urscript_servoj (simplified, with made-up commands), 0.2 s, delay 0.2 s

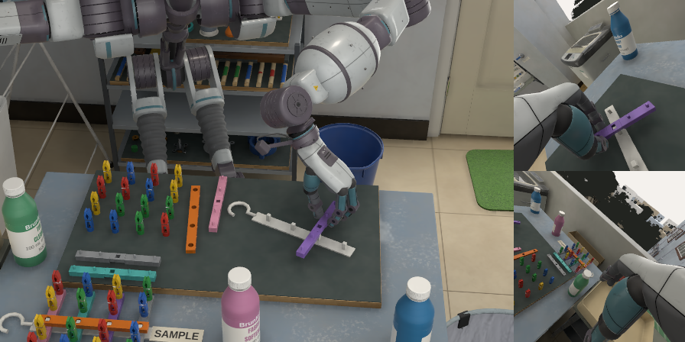R joints 153 82 -66 111 -87 103 -151, 550 -479 363, 0 0 -100, 100 0 0, 119, tips 21 -14 152, 30 130 154, 6 130 155. L joints 149 34 -112 96 72 -89 106, 848 171 67, 0 -1 -100, -70 -71 1, 12, tips 21 -39 154, 29 -72 155, 6 -72 154. Torso joints 281. Camera 2087 -288 1240, -76 19 -63, 25 97 -1
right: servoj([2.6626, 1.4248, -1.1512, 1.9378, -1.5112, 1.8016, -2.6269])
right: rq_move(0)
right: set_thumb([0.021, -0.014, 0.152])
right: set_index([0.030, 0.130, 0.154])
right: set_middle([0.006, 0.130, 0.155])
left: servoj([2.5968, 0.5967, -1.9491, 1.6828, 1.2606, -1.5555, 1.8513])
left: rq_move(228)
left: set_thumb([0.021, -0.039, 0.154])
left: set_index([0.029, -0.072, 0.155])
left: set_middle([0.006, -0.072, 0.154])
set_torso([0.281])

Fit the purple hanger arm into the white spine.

right: servoj([2.6627, 1.4242, -1.1511, 1.9381, -1.5111, 1.8021, -2.6261])
left: servoj([2.5933, 0.5996, -1.9543, 1.6965, 1.2372, -1.5470, 1.8631])
left: rq_move(255)
left: set_thumb([0.023, -0.062, 0.147])
left: set_index([0.029, -0.058, 0.150])
left: set_middle([0.006, -0.065, 0.152])
